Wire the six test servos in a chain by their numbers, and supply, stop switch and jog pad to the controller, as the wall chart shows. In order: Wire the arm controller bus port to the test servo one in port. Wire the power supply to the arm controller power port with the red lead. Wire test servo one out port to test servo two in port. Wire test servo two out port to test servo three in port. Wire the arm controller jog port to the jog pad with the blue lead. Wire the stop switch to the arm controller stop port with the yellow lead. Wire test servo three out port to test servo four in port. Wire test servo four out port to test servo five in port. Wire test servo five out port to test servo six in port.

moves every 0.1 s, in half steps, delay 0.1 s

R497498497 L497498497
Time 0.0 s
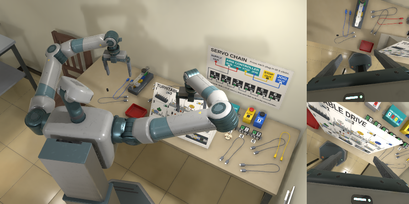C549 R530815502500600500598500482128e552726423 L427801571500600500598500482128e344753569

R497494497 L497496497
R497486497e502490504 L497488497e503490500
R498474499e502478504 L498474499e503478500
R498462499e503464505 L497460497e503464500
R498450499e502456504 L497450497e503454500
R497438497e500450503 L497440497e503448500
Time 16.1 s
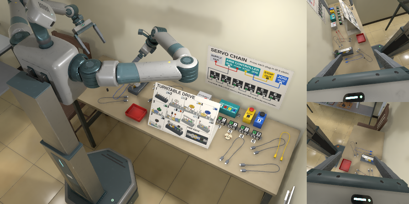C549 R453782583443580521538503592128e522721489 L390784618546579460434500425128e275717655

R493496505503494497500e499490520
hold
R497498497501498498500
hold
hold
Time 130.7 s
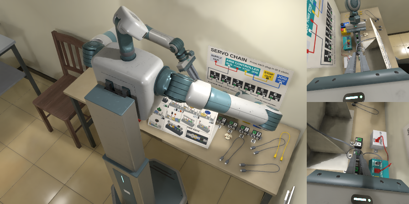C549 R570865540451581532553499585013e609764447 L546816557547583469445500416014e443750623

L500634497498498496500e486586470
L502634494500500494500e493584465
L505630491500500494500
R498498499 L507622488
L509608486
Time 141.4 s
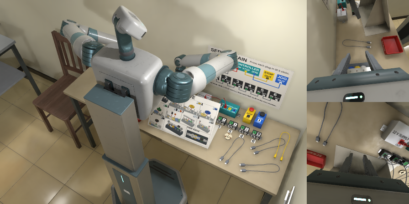C549 R511859570488594468593500464040e573758540 L460843612548582469446500416060e357743615

R380506553478538513500
R380504556480538515500
R381506555480538515500
R387508551483536514503
R400516542486532514500
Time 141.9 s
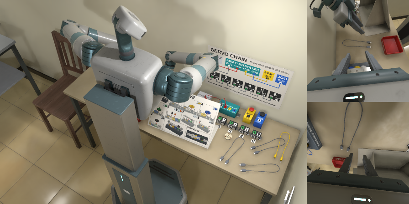C549 R485861582468585458579500439040e550769548 L460844612548582469446500416060e357743615

R416526532490526512500
R439536517494518508500e422534505
R458542507496512505500e435528503
R477540499
R487534494
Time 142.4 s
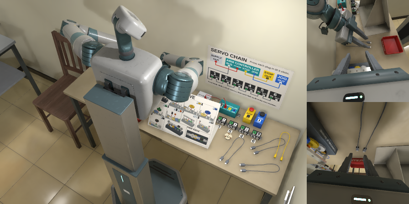C549 R469868588456579458568499427043e535777549 L460843612548582469446500416060e357743615

R494520495
R498510496
R501504496
hold
hold
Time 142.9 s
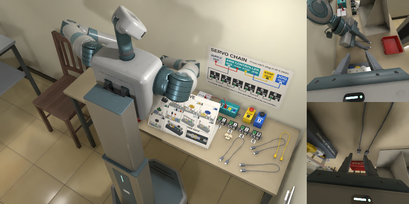C549 R468872588455579458568500427043e533778548 L460843612548582469446500416060e357743615

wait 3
R503496497 L501498496
R504496495 L504498495
hold
hold
R501498496
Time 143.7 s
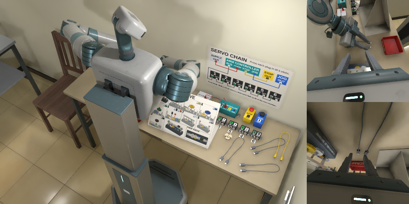C549 R469872588455579458568500427043e534778548 L460844612548582469446500416060e357743615

R501498496
hold
R501500496500500500493
R498508493
R496516492502500501492
R492528491
R492532491
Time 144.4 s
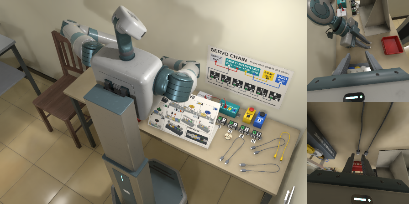C549 R468873587455579458568500427028e533779548 L460844612548582469446500416060e357743615

R492530491500502500500
R496522492
R498512496
R501506496501500498500
hold
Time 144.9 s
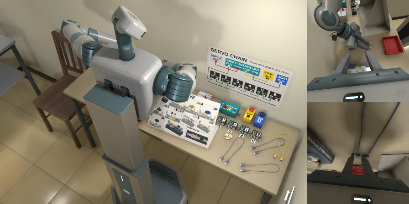C549 R467879586455579459567500426028e528783546 L460844612548582469446500416060e357743615

hold
hold
R501502496500500500472
hold
hold
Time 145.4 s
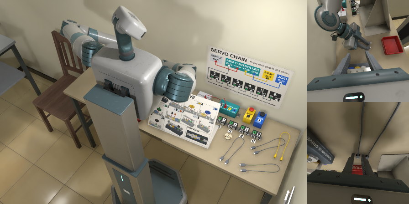C549 R467879586455579459567500426014e528783546 L460844612548582469446500416060e357743615

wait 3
R501494496
R503484497
R504468498503498500500
R506452500504496498500
R510436498505490497500e537458518
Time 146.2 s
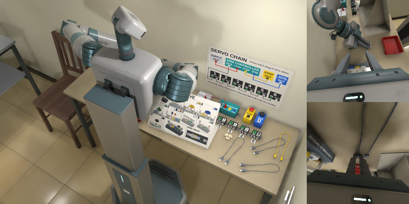C549 R467875586456580459568500427013e533781547 L460844612548582469446500416060e357743615

R514424496505484494500
R515416494509476492500
R518416491512470489500
R519416490516464487500
R519414490517460486500e518422531
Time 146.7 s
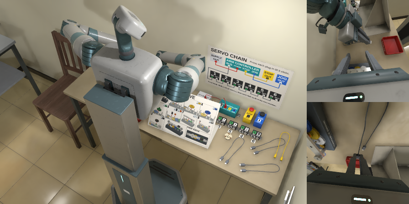C549 R471858586469586460580501440013e542767552 L460844612548582469446500416060e357743615

R521414491519460487500e520416529
R521414491520460488500
R521414491521460491500
R518414491522460492500
R518414494522460492500
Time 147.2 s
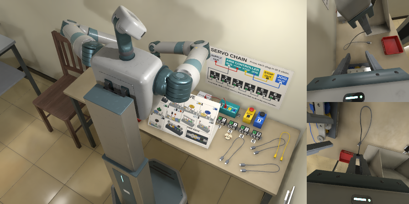C549 R475842585487593467594501465013e546753556 L460844612548582469446500416060e357743615

R516414493521460494500
R515412494522460495500e515420510
R515412494523460498500e518418507
R515412494523460498500e523424501
R514414493523460501500e527428496 L501498496
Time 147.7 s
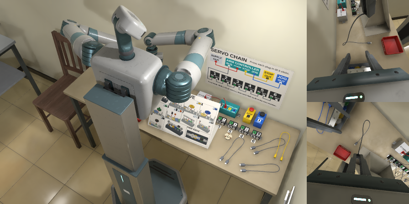C549 R478821584499599484600500498013e553731559 L460844612548582469446500416060e357743615

R512412495523460501500
R512412495523460504500
R511412496523460504500
R509412495523460506500
R511412496523460506500
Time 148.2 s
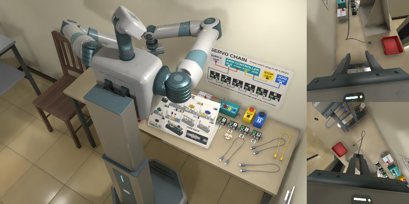C549 R481804584500600500597500525013e558719557 L461843612548582469446500416060e357743615

R510412498522460508500
R510412501521460510500
R509412502521462512500 L500498497500500500503
R507412504520462514500e555460460 L497494495
R507412504520460514500e553466458 L495492491500500500511
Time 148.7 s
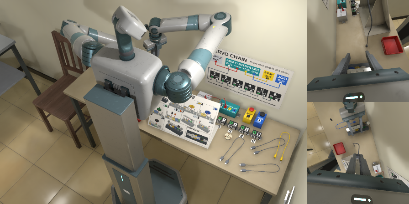C549 R483783584489598517583500556013e571706548 L460843612548582469446500416063e357743615

R508410506518460515500 L493486481
R507412504518460515500 L493484468500500500518
R507414504517462517500 L502488457
R506420502514466517500 L514496449500500500513
R506432502511472515500 L527506449
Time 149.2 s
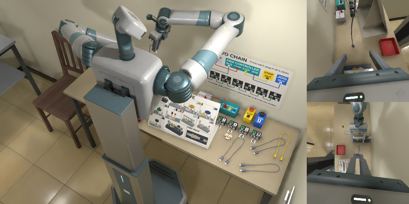C549 R484764586471593524563500578013e582702538 L460841605548582469446500416104e355742614

R504448501508478512500 L534514456500500500504e531514516
R503466500506484508500 L533516467e533512517
R501480498 L525514476
R500490497502496504500 L516506487
hold
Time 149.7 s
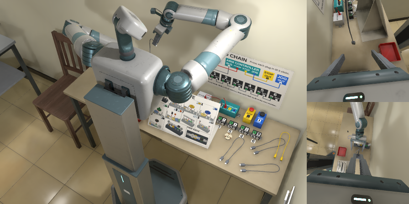C549 R485757587464590524554500584013e586703535 L466844599548582469446500416108e360745616

hold
hold
hold
hold
L500498497
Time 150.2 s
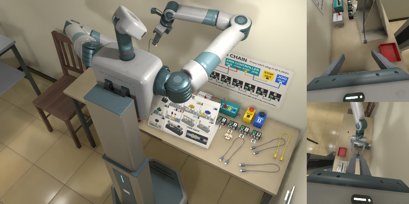C549 R485757586463590524554500584013e586704535 L466845598548582469446500416108e361745617

hold
hold
hold
hold
hold
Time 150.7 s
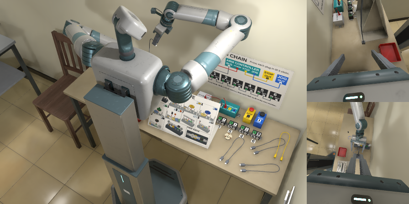C549 R485757586463590524554500584013e586704535 L466845598548582469446500416108e361745617

hold
hold
hold
hold
hold
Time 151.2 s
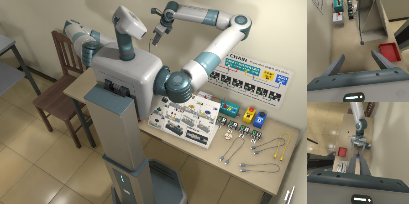C549 R485757586463590524554500584013e586704535 L466845598548582469446500416108e361745617

hold
hold
hold
hold
hold
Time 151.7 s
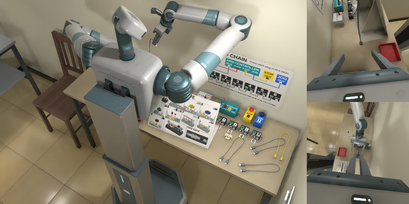C549 R485757586463590524554500584013e586704535 L466845598548582469446500416108e361745617

hold
hold
hold
hold
hold
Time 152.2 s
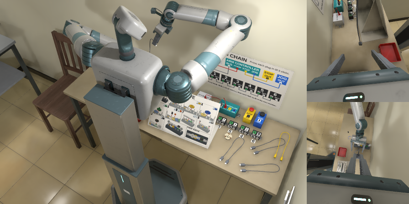C549 R485757586463590524554500584013e586704535 L466845598548582469446500416108e361745617

hold
hold
hold
hold
hold
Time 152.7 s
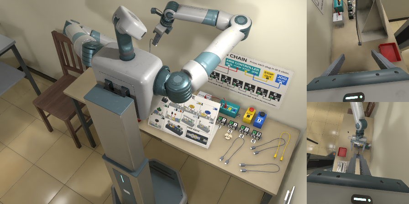C549 R485757586463590524554500584013e586704535 L466845598548582469446500416108e361745617

hold
hold
hold
hold
hold
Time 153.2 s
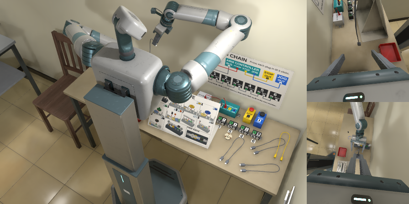C549 R485757586463590524554500584013e586704535 L466845598548582469446500416108e361745617

hold
hold
hold
hold
hold
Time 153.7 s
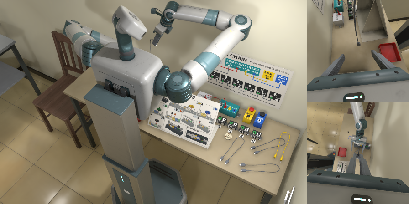C549 R485757586463590524554500584013e586704535 L466845598548582469446500416108e361745617

hold
hold
L510504488500504497475
L522510477500508497460
L538514464498512496460
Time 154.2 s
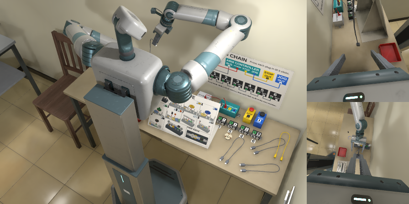C549 R484757586463590524554500584013e586704535 L467845598549581468445500416087e361745617

L547514459498512496460
L549510460498510496467
L540504468500504497495
L526498478500502500500
hold
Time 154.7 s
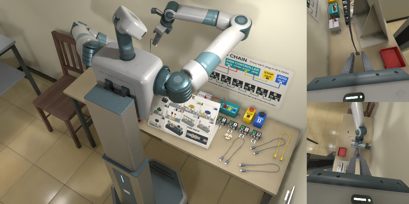C549 R485757587463590524554500584013e586704535 L476848590548580464440500420028e369750619

L506498492
hold
L501498496
hold
L500498497500500500472
hold
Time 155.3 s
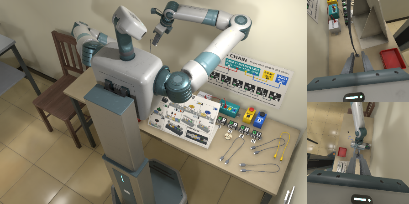C549 R485757586463590524554500584013e586704535 L477848589548580464440500420028e371751620

hold
hold
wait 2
R511500491 L511498493
R523502482502500501500 L520498488
R544506469503500503500 L539498481e538506514
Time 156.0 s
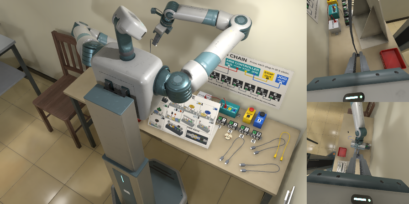C549 R485757586463590524554500584013e588704533 L478848589548580463440500420014e372752620

R563512459503500505500 L555498475502498501500
R585516446503500505500e580532411 L575496469
R601520436504500508500e587540387 L588498464
R609522429504500508500e585542370 L597498462503498500500
R611522426504500508500 L599498460
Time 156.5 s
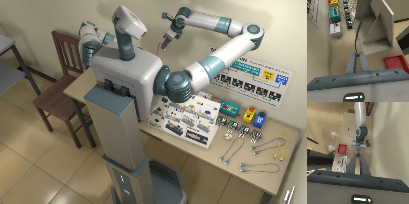C549 R499760578459588526554500584013e600709519 L490848584548580464440500420014e384754623

R611522426505500507500 L600496458503498500500
R611522426505500507500 L600496458502498501500
R611524426504500508500 L600498458502498501500
R613524428504500508500e538536331 L599498460e604522494
R613524428504500508500e523528332 L599498460503498500500e606520489
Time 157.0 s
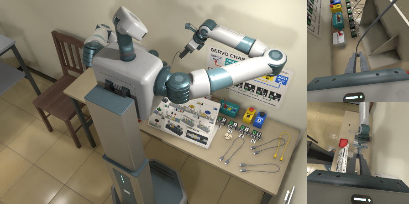C549 R526766560453583530554500584013e617721476 L514848575547581466441500419014e409763624

R610524428505500507500e511524334 L599498460503498500500
R610524428505500507500e498520344 L599498460503496500500
R609524429505500507500 L597498462
R610522431504500508500 L597498462502498501500
R609524429504500508500 L597500462502498501500
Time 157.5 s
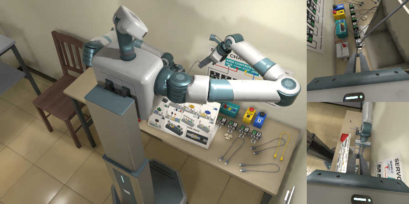C549 R549770546449579533554500584013e618725447 L534848567547582467442501418014e427766620

R607526431505500507500 L596498463
R601532436505500507500 L589502465
R586544444505500507500 L575510469503498500500
R568562456505500507500 L560520475
R547584469503500505500 L541532482
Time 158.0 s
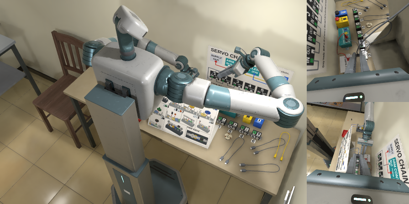C549 R574779530443574536554501584013e611725420 L556849558547583468443501418014e451770611

R528602482503500505500 L525542489500498500500
R512618492505500507500 L509548492
R503626497505500507500 L499550492500498500500e511526481
R497632497505500507500e508540530 L489546485
R496634499505502507500 L484540479503498500500
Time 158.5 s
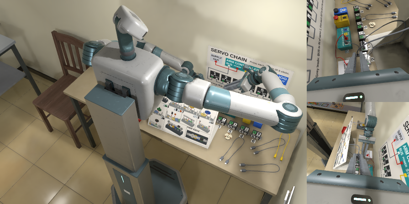C549 R579803527438569538553501585013e611731422 L561859556547583469444501417014e454776606

R497634500505502507500 L479528472
R496634499505502507500 L477520468
R497632500505500507500 L481512473
R500632506503500505500 L484506479
R505628512503502505500e497578563 L489502485
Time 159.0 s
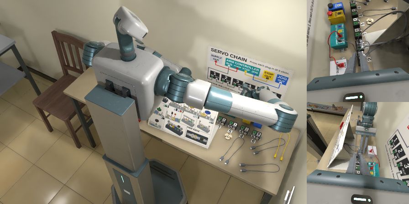C549 R579830527434564540553502584013e612741429 L557865551547583470445502417014e453780604

R507622519503502505500
R510610522
R509596521503500503500
R507574516
R504554511
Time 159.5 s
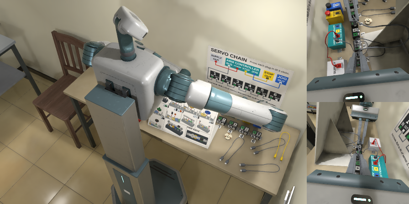C549 R581858532431559542553502585013e609762443 L556865549547583470445501417014e452781604

R500532506
R500516500e491522505
hold
R498500499
hold
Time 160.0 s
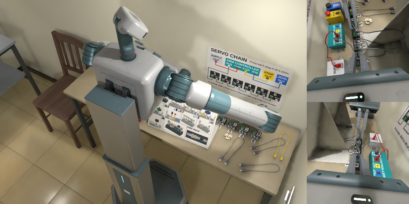C549 R582864533431559542553502584013e608766445 L556865549547583470445501417014e452781604

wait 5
L496498499
R494498500 L494498500
hold
L494498500
hold
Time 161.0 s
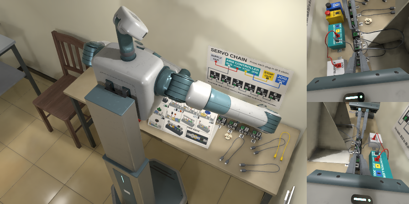C549 R582864533431559542554502584013e608766445 L556865549547583470445501417014e452781604

R497498500
hold
hold
hold
hold
